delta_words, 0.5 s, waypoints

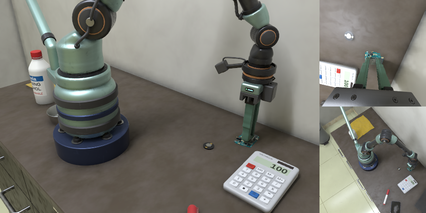R 205 376 572, -1 100 0, 59 0 81, 19. Camera 1262, -1 47 88, 100 2 0

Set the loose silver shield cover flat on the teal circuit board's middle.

R left 2 down 10 away 1 close 3
